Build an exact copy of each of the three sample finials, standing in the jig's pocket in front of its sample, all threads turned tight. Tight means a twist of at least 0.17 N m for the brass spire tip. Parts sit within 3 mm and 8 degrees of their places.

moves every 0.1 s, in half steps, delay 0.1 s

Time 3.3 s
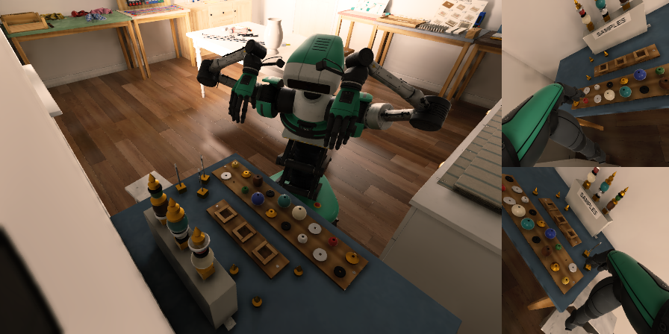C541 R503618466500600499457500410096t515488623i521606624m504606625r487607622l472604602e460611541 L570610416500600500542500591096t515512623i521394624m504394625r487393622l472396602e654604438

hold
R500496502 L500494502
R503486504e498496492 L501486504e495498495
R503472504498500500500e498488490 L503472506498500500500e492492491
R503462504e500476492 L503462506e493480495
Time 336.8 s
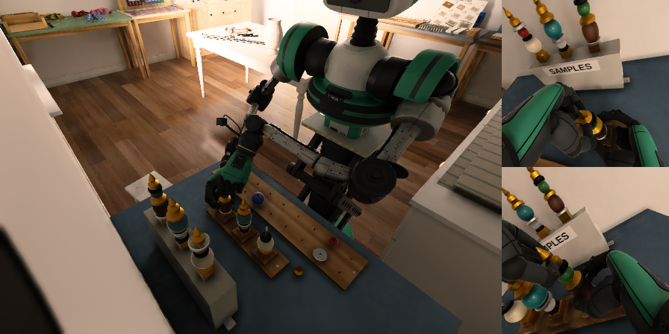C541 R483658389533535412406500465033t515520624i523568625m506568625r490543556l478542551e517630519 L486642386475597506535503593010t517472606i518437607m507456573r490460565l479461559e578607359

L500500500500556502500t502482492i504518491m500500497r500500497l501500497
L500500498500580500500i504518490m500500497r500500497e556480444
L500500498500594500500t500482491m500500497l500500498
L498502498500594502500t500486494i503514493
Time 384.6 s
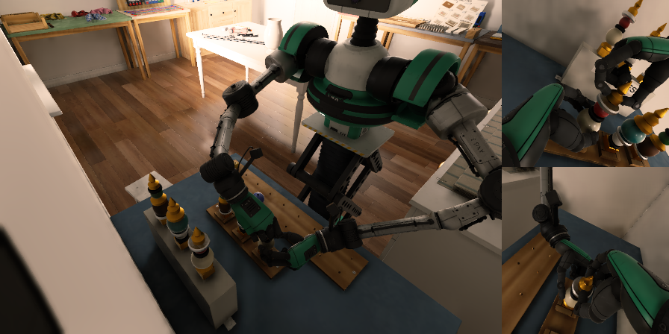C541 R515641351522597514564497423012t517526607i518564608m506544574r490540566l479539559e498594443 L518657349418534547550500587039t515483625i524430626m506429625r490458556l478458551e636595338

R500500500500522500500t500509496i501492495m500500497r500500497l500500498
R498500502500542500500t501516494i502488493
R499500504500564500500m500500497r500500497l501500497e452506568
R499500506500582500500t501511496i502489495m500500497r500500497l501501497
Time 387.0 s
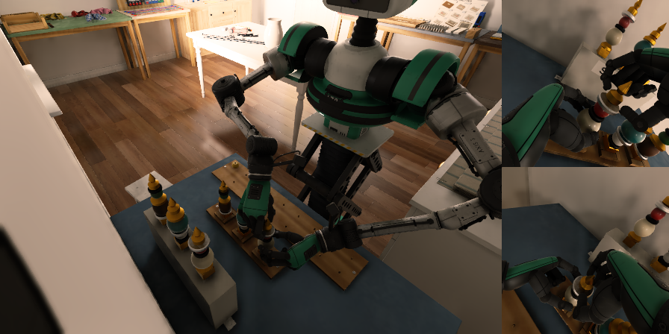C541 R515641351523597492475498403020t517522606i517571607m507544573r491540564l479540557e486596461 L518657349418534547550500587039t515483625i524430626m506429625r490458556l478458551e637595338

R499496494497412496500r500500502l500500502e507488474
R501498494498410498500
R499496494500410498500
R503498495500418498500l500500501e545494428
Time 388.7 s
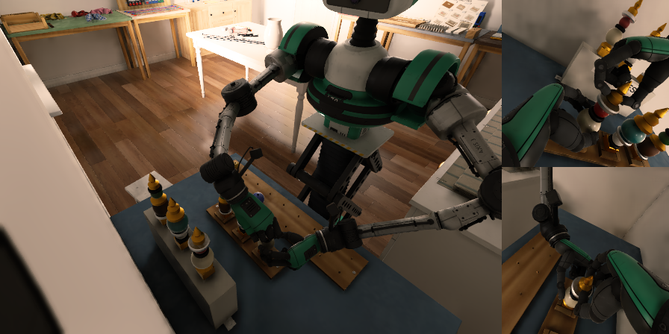C541 R516641351522597514563497423013t517525606i518563608m507544574r491540566l478539560e497593443 L518657349418534547550500587039t515483625i524430626m506429625r490458556l478458551e637595338

R498500502500536500500t501506499i501496498m500500498r500500498l501501498e470502543
R497500505500560500500t501510497i501493496m500500497r500500497
R499500506500576500500t501508498m500500497l501500497
R501500506500586500500t501508497i501492496m500500497r500500497l500500497e460502567
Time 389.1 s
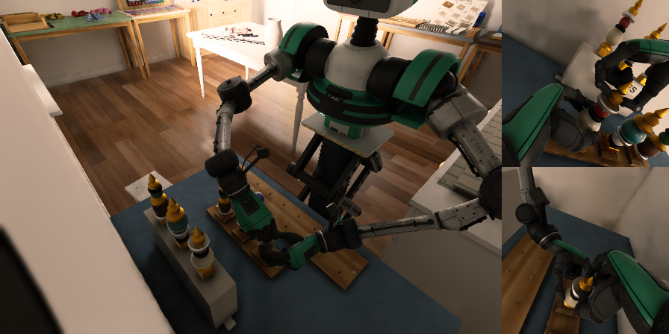C541 R515642351525597508538498407011t517527606i518563607m507544572r491540564l479540558e490593454 L518657349418534547550500587039t515483625i524430626m506429625r490458556l478458551e636595338

R503500506500586500500t501508496i502490495m500500497r500500497e476512554 Lt500469491m500517493r500499499
R503502504500586498500t501509496i502489495m500500497l500500498
R503502504500588500500m500500497r499500497l501501498
R503502504502596500500m500500497l501501498
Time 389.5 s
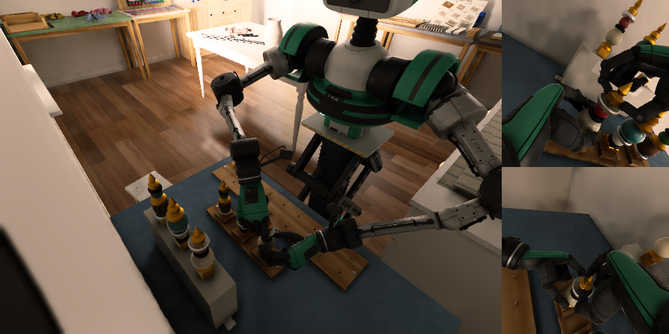C541 R515642351525596492479497402010t517529606i518563607m507544568r491540561l479539555e486595462 L518656349418534547550500587039t515483624i524430626m507429625r490457556l478458551e637595338

R502502502502602500500m500500497r500501497l500501498
R502502500502612502500
R502502500502616502500t500507496i502491495m500500498l500500499
R502500502500598502500t500503499i501496499m500500501r499500500e557516428
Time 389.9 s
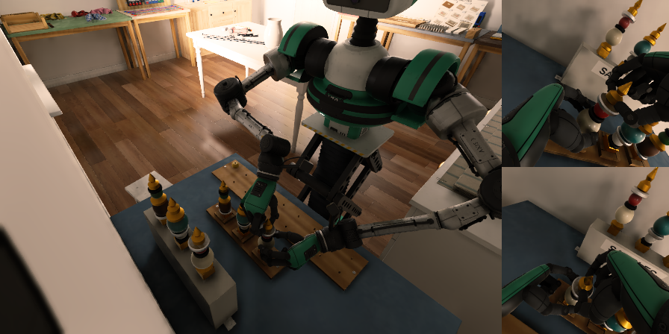C541 R515642351514596477420497440010t517529607i518563607m507544565r491541558l479541553e493601453 L518656349418534547549500587039t515483624i524430626m507429625r490457556l478458551e637595338

R502500502502568502500t500499500i500501500r499499501l500500501 Lt502469492
R500498502502536502500t500498500
R498498500504512501500t500497500i499502499r500500501
R498498500502488502500t500497500i499502499
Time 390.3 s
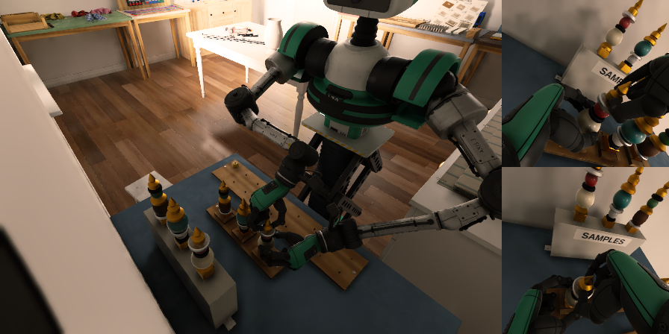C541 R515641351503596473403497477012t517527607i518565608m507544566r490540559l478541553e499602446 L518657349418534547550500587039t515483624i524430626m507429625r490457556l478458551e636595338

R500498500502466500500t500494502i499506500m500500501r500500501
R498500500500430500500t499495500m500500504r500500502l501499503
R498500498500398500500t500498499m500500506l501499504e440480571
R496500501500386500500m500500506r500500502
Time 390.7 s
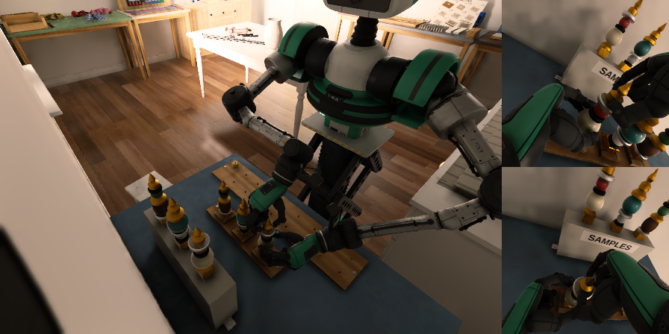C541 R515641351511597477415497447020t517521607i517570607m507544568r490540560l479540555e492600455 L518656349418534547550500587039t515483624i524430626m507429625r490457556l478458551e636595338

R498498498500388498500i500501500r500500502l500499503
R499496496498396498500m500500502r500500502l500500502
R499496494498404498500r500500502l500500502e489472504
R497496496498412498500m500500501r500500502
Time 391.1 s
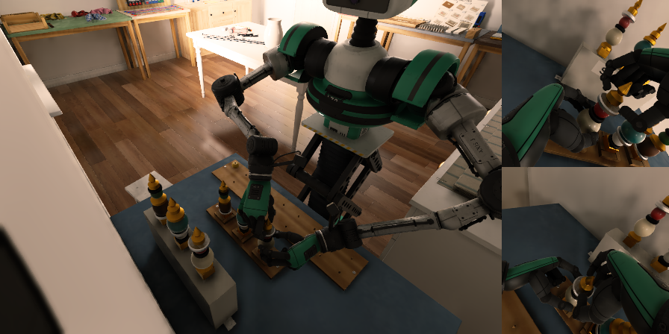C541 R516642351523597492475498403020t517522606i517572608m507544573r490540563l478539558e486595461 L518657349418534547550500587039t515483624i524430626m507429625r490457556l478458551e637595338

R499496494497414496500r500500502
R499498494499412496500r500500502 Lt503468492
R503500493500412498500t500502500i500498500e541494429
R503500495498426498500t500505500i500495500
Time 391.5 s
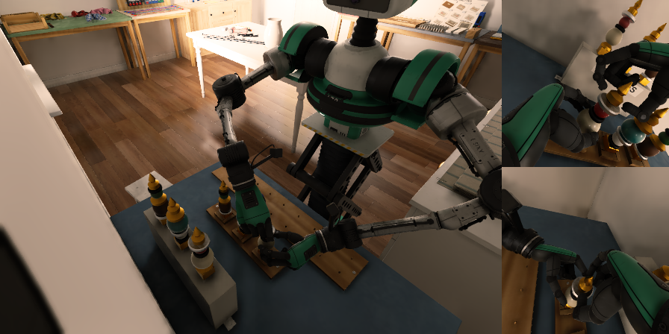C541 R515641351526596507534498406020t517522606i517572608m507544574r490540565l478539559e492594451 L518657349418534547550500587039t515483624i524430626m507429625r490457556l478458551e637595338

R504500497498444500500
R502500502498468500500i500495500
Rt500498500i501495500
Rt500497500i501495500
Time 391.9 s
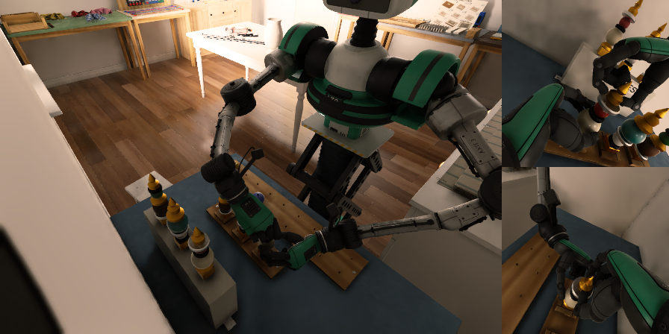C541 R516642351522597514564496423013t517526606i517566608m507544574r490540566l478539559e497593443 L518657349418534547550500587039t516483624i524430626m507430625r490457556l478458551e637595338

R500500500500504500500i501495500
R500500500502516500500t500499500i500499500
R498500502502534500500t500505499i500497498m500500499r500500499
R497500505500558502500t501510497i501493496m500500497r500500497l501500497e455498562
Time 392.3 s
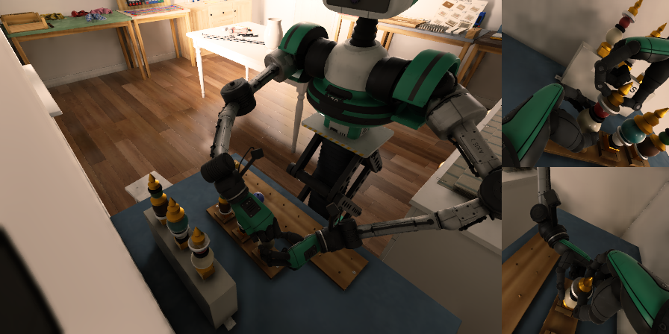C541 R516642351523596513558497419014t517524606i518562608m507544574r490540566l478539559e494594447 L518657349418534547550500587039t516484624i524430626m507430625r490457556l478458551e637595338

R497500507500576502500t501513496i502489494
R499498506500586500500t501510496m500500497r500500497
R503498506500586498500t501512495i502487494m500500497r500500497l501500498e475508552
R503498504500586498500m500500497l501500498e495538538
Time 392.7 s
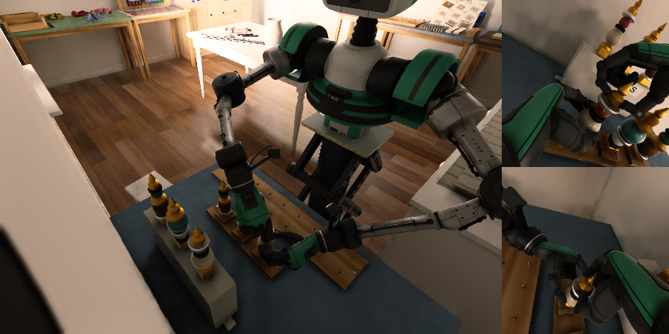C541 R515642351525597500510498401010t517528606i518562607m507544570r490540562l479539557e486592459 L518657349418534547550500587039t516484625i524430626m507430625r490457556l478458551e636595338

R503500504500588500500m500500497r500500497l500500498
R501500504500596500500t501510495m500500497r500500497l500500498
R502500502500606500500
R502500502500616500500m500500497r500501498l500501498
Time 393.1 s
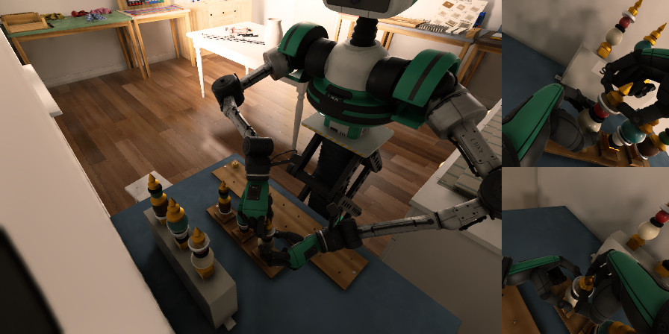C541 R515642351521596484449497414009t517529607i518563608m507544567r490540559l479539554e489599460 L518657349418534547550500587039t516484625i524430626m507430625r490457556l478458551e637595338

R502500502502618502500t501508496i502489495
R502500502502596502500t500503499i501496499m500500499r500501500l501500500
R502498500502568502500t500499500i500500499m500500502r500499501l500499501
R500498502502536502500i500501500
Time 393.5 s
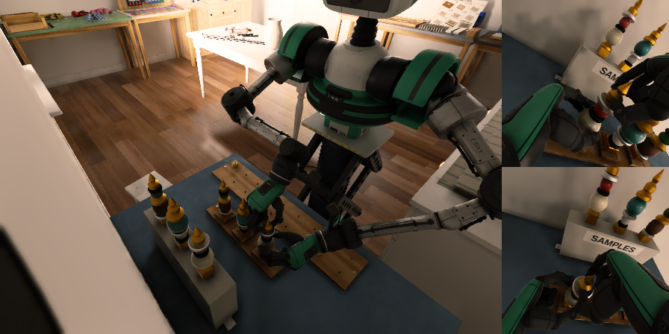C541 R515642351506596473405497467009t517529607i518563608m507544564r490540558l479540553e499604448 L518657349418534547550500587039t516483625i524430626m507430625r490457556l478458551e636595338

R500498502t500498500i500501499
R498498502502488502500t500497500i500502499
R500498500502466500500t500495500i499505499m500500501r500500501l500500501e474488523
R498500500502430500500t500493501i499507500m500500504r500500502l500500503
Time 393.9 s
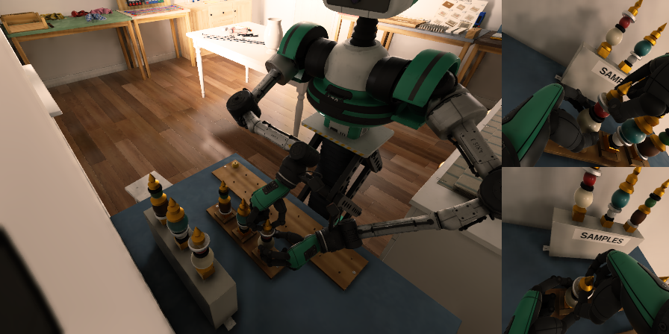C541 R515641351504596474404496471014t517526607i518566608m507544567r491539559l478539553e498604449 L518657349418534547550500587039t516484625i524430626m507430625r490457556l478458551e636595338

R498500498502398500500t500496499i499505500m500500506r500501505l501500503
R496500501500386500500t500499499l501500504e444474570
R498498498498386498500m500500504l501500503
R500498498497394496500t500501500r500500502l500500502
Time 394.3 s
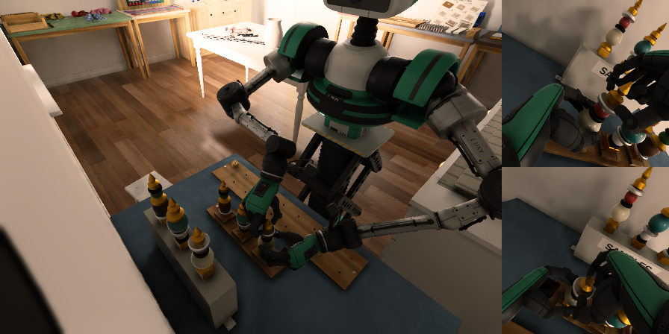C541 R515642351519597484443497418021t517521606i517572608m507544572r491540563l479539558e488599460 L518657349418534547550500587039t516484625i524430626m507430625r490457556l478458551e637595338

R499496496497404496500t500501500r500500502l500500501
R497496494498410498500l500500501
R499496494498410498500
R499498494500408498500
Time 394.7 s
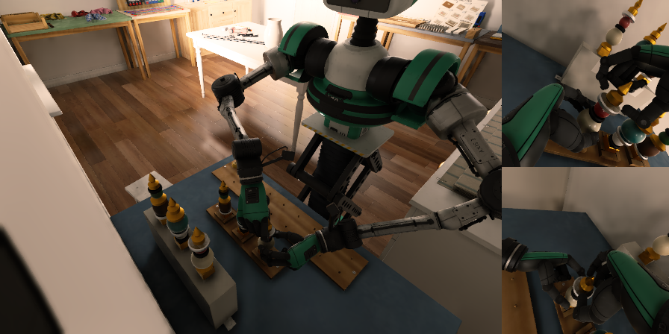C541 R515642351525597499506498400020t517522606i517572608m507544574r491540565l479539559e488596458 L518657349418534547550500587039t516484625i524430626m507430625r490457556l478458551e636595338

R503498495500412498500
R506498497498428498500
R504498499498448498500
R500498500500472500500
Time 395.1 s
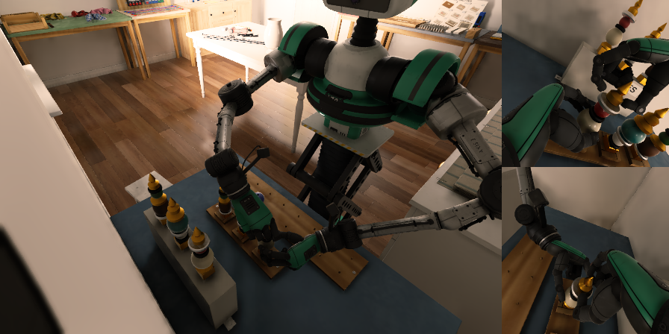C541 R516641351523596512557497418020t517522606i517572608m507544574r491540566l479539559e497595445 L518657349418534547550500587039t516484625i524430626m507430625r490457556l478458551e636595338

hold
hold
hold
hold
R500502502t501505500i501495500
